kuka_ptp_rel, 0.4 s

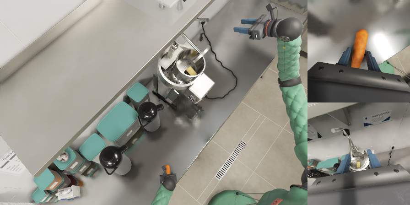R joints 71 53 -9 110 -126 101 22, 732 -513 836, 90 0 -44, 0 -100 -1, 50. L joints 71 49 -107 116 -132 50 38, 653 141 21, 28 -27 -92, -69 -72 0, 46. Torso joints 860. Camera 483 242 1612, 35 -26 -90, -75 -66 -10

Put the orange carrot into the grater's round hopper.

L: PTP_REL {A1 -0.03, A2 -0.08, A3 0.01, A4 0.00, A5 0.01, A6 0.10, A7 0.03}
L: GRIP(39.5)
